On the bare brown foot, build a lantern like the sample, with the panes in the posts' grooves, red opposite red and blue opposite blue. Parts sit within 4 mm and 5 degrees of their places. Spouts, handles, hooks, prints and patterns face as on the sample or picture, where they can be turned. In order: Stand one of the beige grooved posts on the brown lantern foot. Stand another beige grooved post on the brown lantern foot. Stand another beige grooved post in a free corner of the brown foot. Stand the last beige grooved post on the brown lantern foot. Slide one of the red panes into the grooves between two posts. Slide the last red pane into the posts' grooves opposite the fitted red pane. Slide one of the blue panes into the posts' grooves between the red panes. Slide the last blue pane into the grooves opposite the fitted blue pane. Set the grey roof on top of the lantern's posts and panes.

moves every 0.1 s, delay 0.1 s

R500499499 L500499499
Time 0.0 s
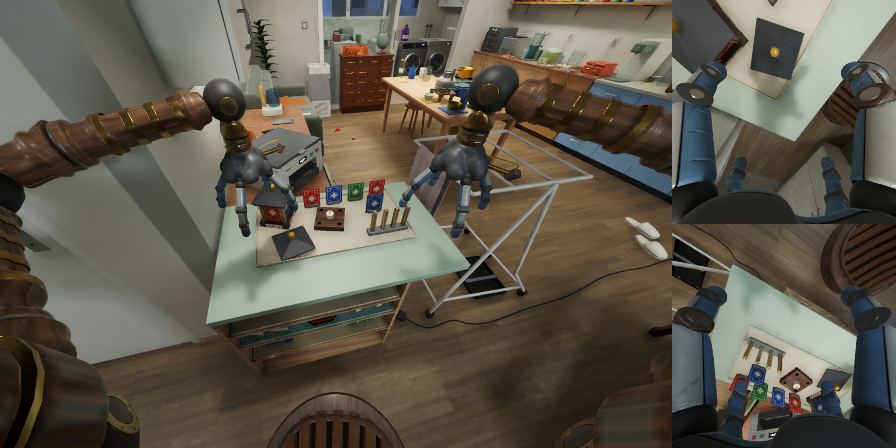C545 R574600372500600500400500504195t500390679i609500679m500609679r391500679e650544302 L441608379500600500600500496195t500610679i610500679m500390679r390500679e358550316

Rt500506500i494500500m500494500r506500500 L500499496
R500498499t500512500i489500500m500489500r511500500 L501499492
Rt500511500i489500500m500489500r511500500 L503500484
R500498498t500508500i489500500m500489500r511500500 L506500474
Rt500505500i489500500m500489500r511500500 L508499466
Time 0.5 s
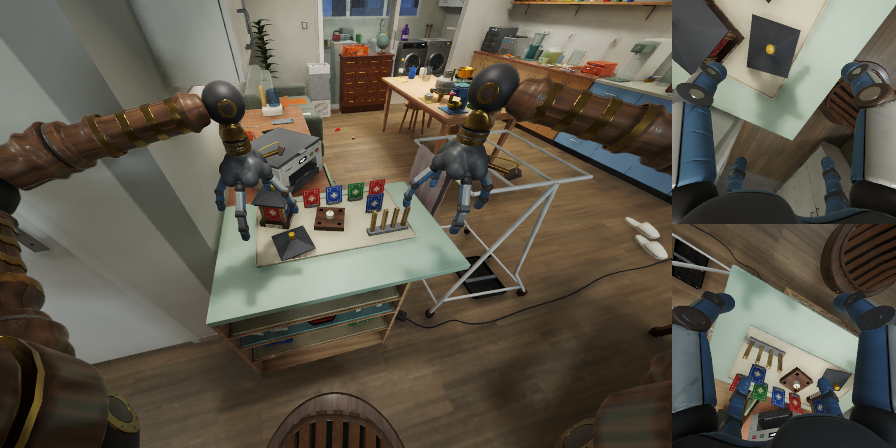C545 R574600372500600500400500504176t500402679i598500679m500598679r402500679e650544302 L442608374500600500600500496195t500610679i610500679m500390679r390500679e357550315

Rt500505500i489500500m500489500r511500500 L509499459e493497491
Rt500506500i489500500m500489500r511500500 L508499459
Rt500507500i489500500m500489500r511500500 L507499464
Rt500508500i489500500m500489500r511500500 L506500474
Rt500508500i489500500m500489500r511500500 L504500484
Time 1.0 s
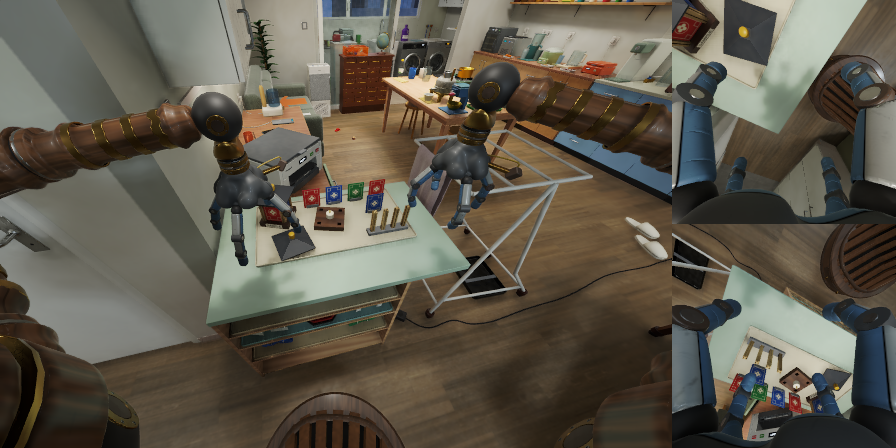C545 R574600372500600500400500504149t500412679i581500679m500581679r419500679e650543302 L446608354500600501600500496195t500610679i610500679m500390679r390500679e353549310

Rt500509500i489500500m500489500r511500500 L502499491
Rt500509500i489500500m500489500r511500500
Rt500509500i488500500m500488500r512500500
Rt500509500i488500500m500488500r512500500
Rt500510500i488500500m500488500r512500500
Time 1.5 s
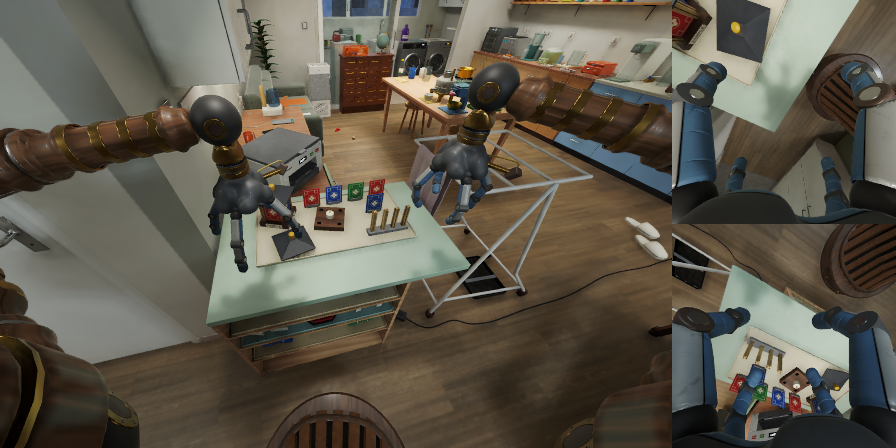C545 R574600372500600500400500504121t500425679i565500679m500565679r435500679e650543302 L447608351500600500600500496195t500610679i610500679m500390679r390500679e352549309

Rt500511500i487500500m500487500r513500500
Rt500512500i487500500m500487500r513500500
R499498498t500513500i487500500m500487500r513500500 L500499498
Rt500513499i487500499m500487499r513500499
R500499498t500513499i487500499m500487499r513500499
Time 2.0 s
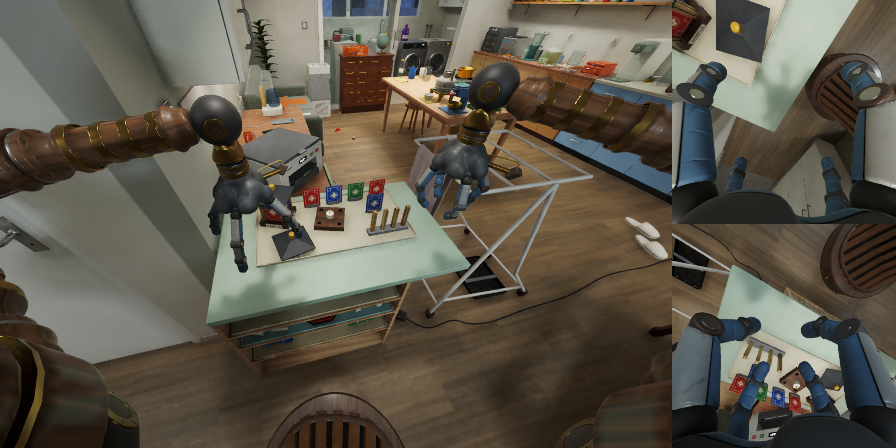C545 R574599372500600500400500504080t500445679i544500679m500544679r456500679e650543302 L447607351500600500600500496195t500610679i610500679m500390679r390500679e352549309

Rt500513500i487500500m500487500r513500500 L500499499
Rt500512500i488500500m500488500r512500500
Rt500512500i488500500m500488500r512500500
Rt500512500i494500500m500494500r506500500
Rt500512500i495500500m500495500r505500500
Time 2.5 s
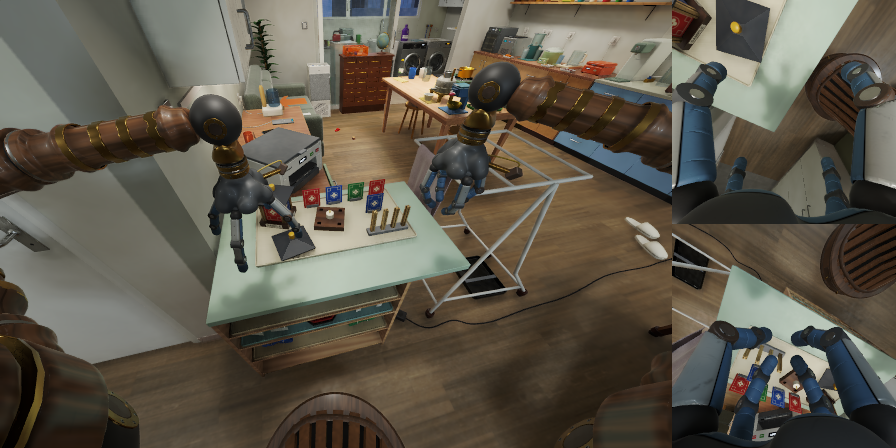C545 R574600372500600500400500504041t500465679i526500679m500526679r474500679e650543302 L447607351500600500600500496195t500610679i610500679m500390679r390500679e352549309

Rt500506500i498500499m500498499r502500499
Rt500507496i484500493m500484493r516500493 B500500501
Rt500504500i498500500m500498500r502500500 B504499509
Rt500506497i492500496m500492496r508500496 B510498524
Rt500513493i484500490m500484490r516500490 B516498541
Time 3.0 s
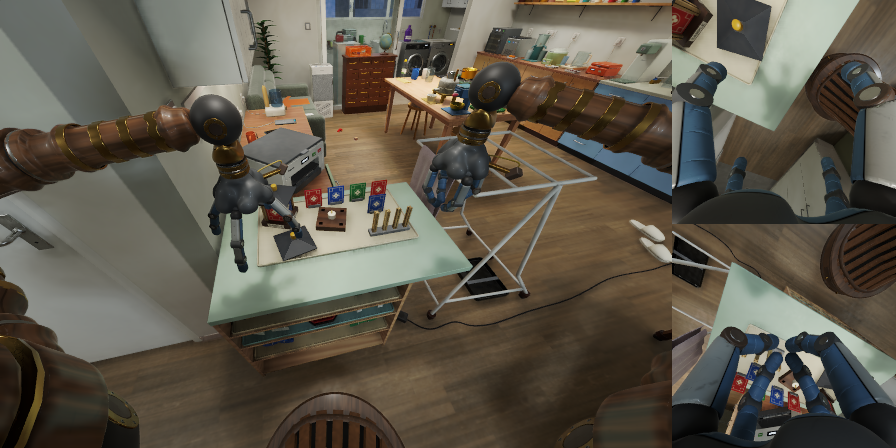C545 R574599372500600500400500504020t500477678i517500677m500517677r483500677e651544300 L447607351500600500600500496195t500610679i610500679m500390679r390500679e353549311

Rt500500501i505500502m500505502r495500502 B521498554
Rt500500501i500500501m500500501r500500501 B525497562
Rt500499501i499501500m500499500r501501500 B526497564
Rt500497502i505500502m500504502r495500502 B524497562
Rt500496503i509500504m500509504r491500504 B521498555
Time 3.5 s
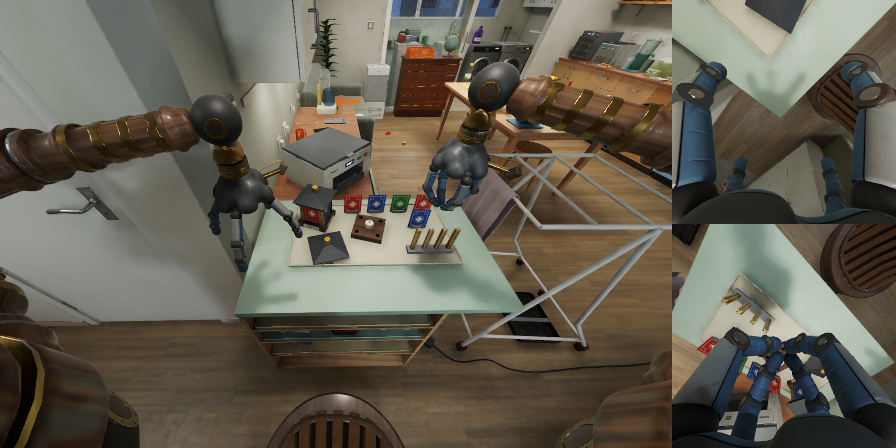C545 R574600372500600500400500504012t500482676i513500675m500513675r487500675e652543296 L447608351500600500600500496195t500610679i610500679m500390679r390500679e354549311

B517498544
B511498529
hold
hold
hold
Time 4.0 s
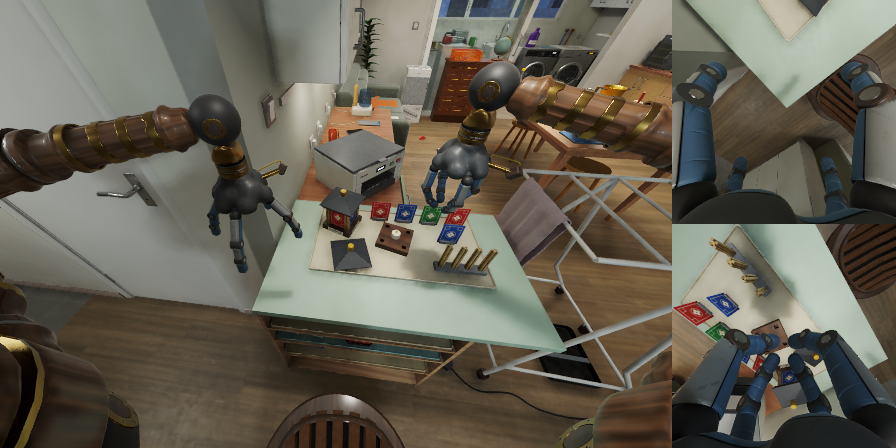C545 R574600371501600499400501504025t500478679i522500679m500522679r478500679e651543301 L447608350500600500600500496195t500610679i610500679m500390679r390500679e352549308

hold
hold
hold
hold
hold
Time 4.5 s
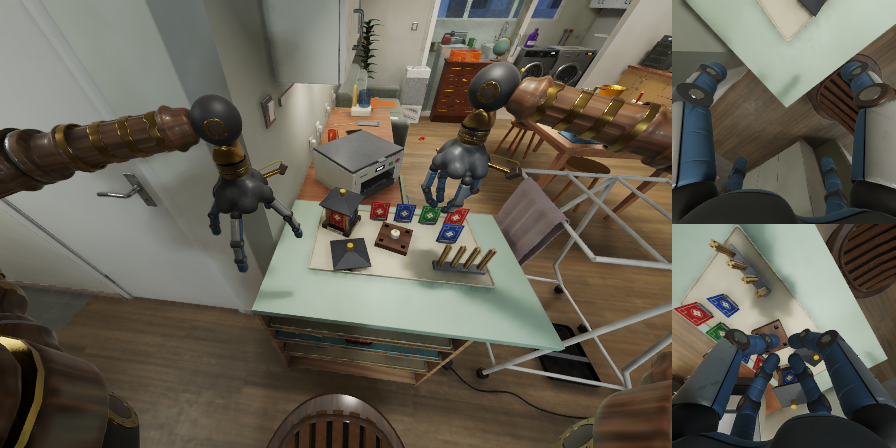C545 R574600372500600500400500504025t500478679i522500679m500522679r478500679e650543301 L447608351500600500600500496195t500610679i610500679m500390679r390500679e352549309

hold
R503502499
R508507500
R515514500
R522521500
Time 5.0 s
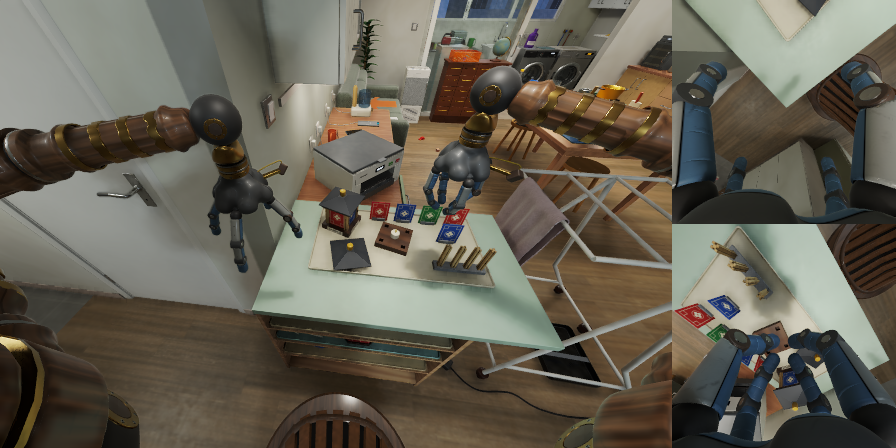C545 R577602372500600500400500504025t500478679i522500679m500522679r478500679e651545301 L447607351500600500600500496195t500610679i610500679m500390679r390500679e352549309

R528528500500501500500e512517487
R531533500e512519486
R530536500501501500500e512522485
R526538500e509524489
R519536500501501499500e506522493
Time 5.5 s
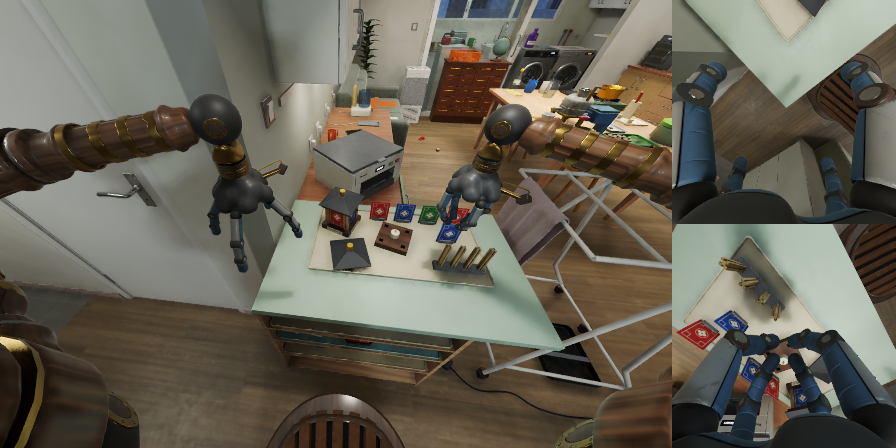C545 R592620373500600500400500505025t500478679i522500679m500522679r478500679e658554293 L447607351500600500600500496195t500610679i610500679m500390679r390500679e352549309

R511531499e503519497
R504521499e500513501
R501512499e500507501
R500505499
hold
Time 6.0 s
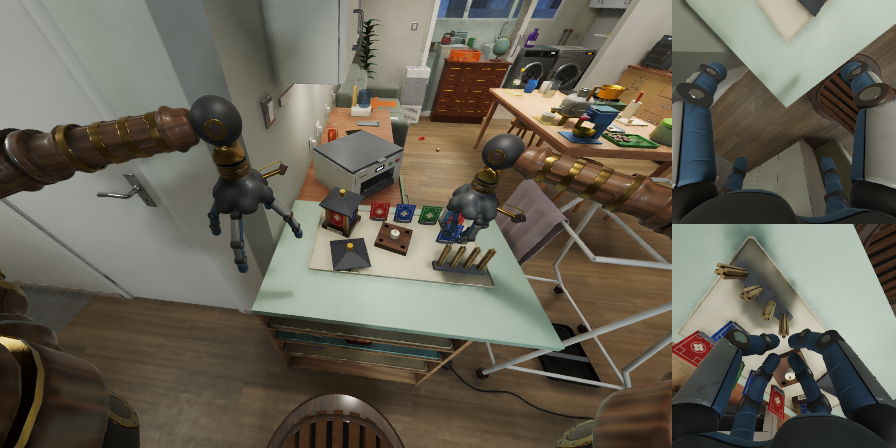C545 R597633373500600500400500506025t500478679i522500679m500522679r478500679e660564290 L447608351500600500600500496195t500610679i610500679m500390679r390500679e352549309

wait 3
R499499499
hold
R499499499
hold
R499499499
hold
hold
R499504500
R499511500500499500500
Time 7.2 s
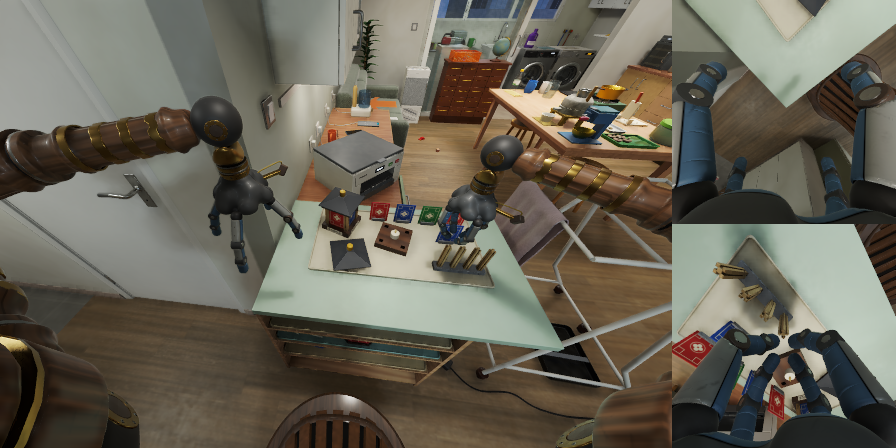C545 R597634373500600500400500506025t500478679i522500679m500522679r478500679e660564290 L447608351500600500600500496195t500610679i610500679m500390679r390500679e352549309

R499521501
R499526501500499500500
R500525499e498514503
R500519499t500503500i497500500m500497500r502500500e498509503
R499514499t500505500i495500500m500495500r505500500e499506502
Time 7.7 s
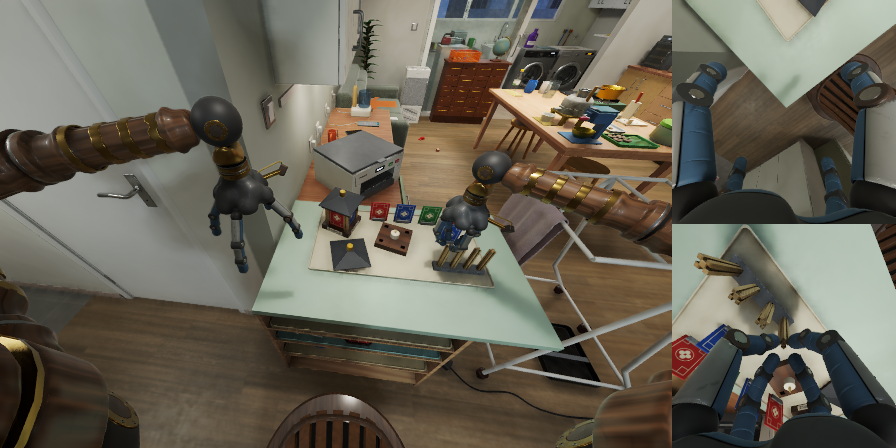C545 R596645374500600500400500504025t500478679i522500679m500522679r478500679e660571291 L447608351500600500600500496195t500610679i610500679m500390679r390500679e352549309

R499510499t500505500m500495500e498507503
R500504498t500505500i495500500m500495500r505500500e500505500
Rt500505500i495500500m500495500r505500500e500502500
Rt500503500i495500500m500494500r505500500
Rt500505497i492500496m500492496r508500496
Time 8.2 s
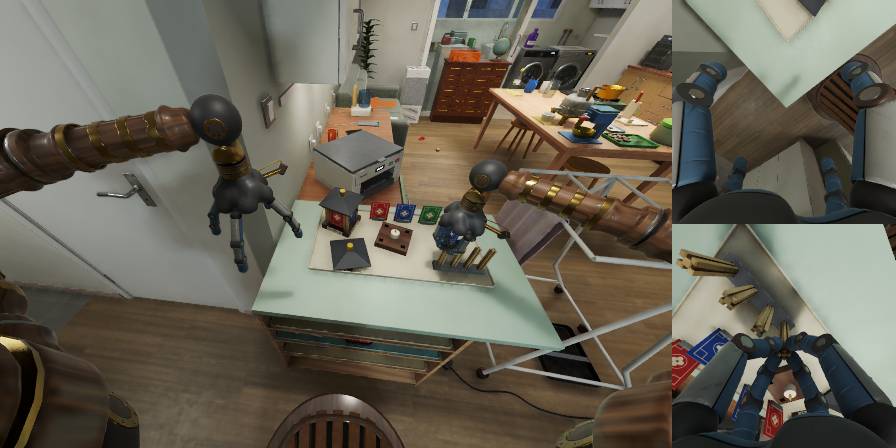C545 R596649374500600500400500504013t500484679i517500680m500517680r483500679e660572291 L447607351500600500600500496195t500610679i610500679m500390679r390500679e352549309

R499500500t500516490i477500485m500477484r523500485
Rt500525482i465500472m500464472r535500473
Rt500528480i462500469m500461469r538500469
Rt500527481m500462470r537500470
R500496498i463500471
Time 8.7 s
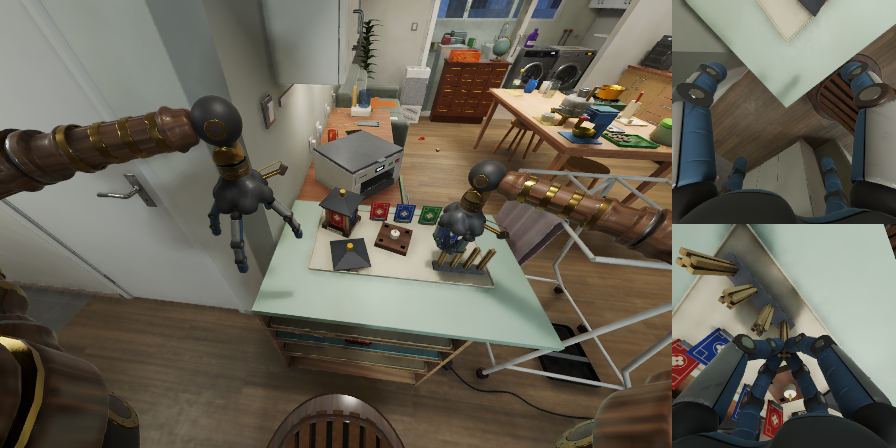C545 R596650374500600500400500504009t500486678i514500678m500514678r486500678e659573291 L447608351500600500600500496195t500610679i610500679m500390679r390500679e352549309

R500492499
R500484499
R499476499500501500500
R494474505500502500500
R486479514500503500500e489488520 Le502501502
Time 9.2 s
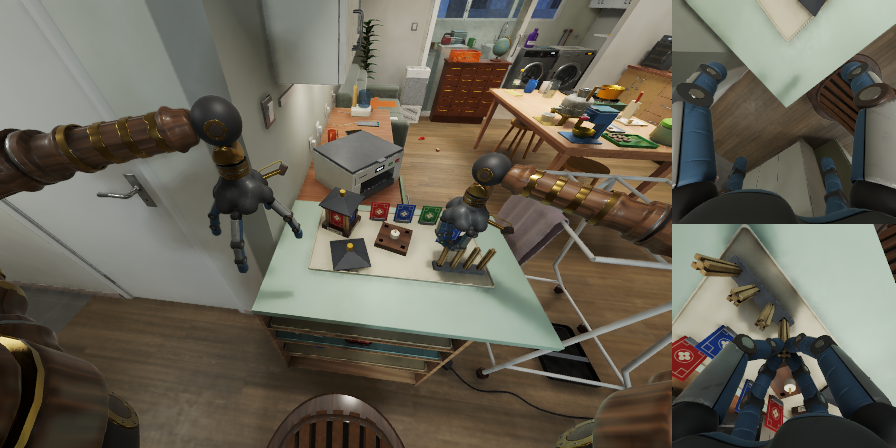C545 R596643374500600500400500505009t500486678i514500678m500515678r486500678e660570291 L447608351500600500600500496195t500610679i610500679m500390679r390500679e352549309

R479484524500504500500e483489529
R472487532500506500500e477493536
R468488535500507500500e471496541
R467488536500507500500e468495541
R468487535501507500500e467493538
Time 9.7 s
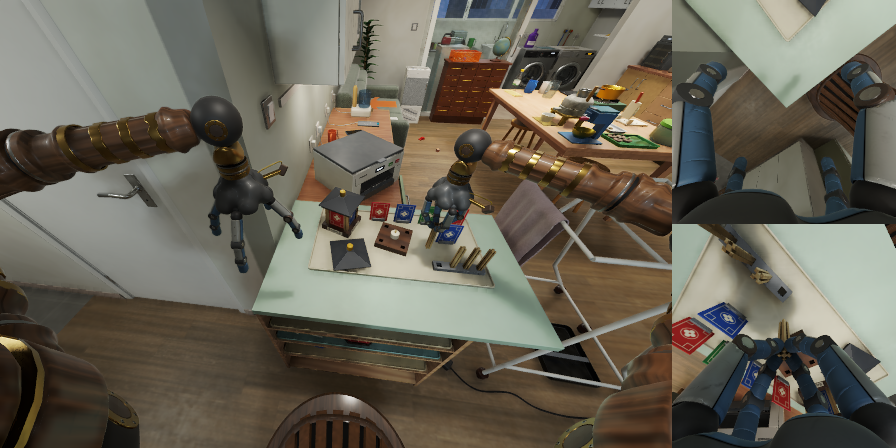C545 R586635386500600500401500513009t500486678i514500678m500515678r486500678e649565307 L447608351500600500600500496195t500610679i610500679m500390679r390500679e352549309

R468488535501508500500
R468489535501508500500
R468488536501507500500
R469492535502507500500e461496530
R469498534502507500500e460498528
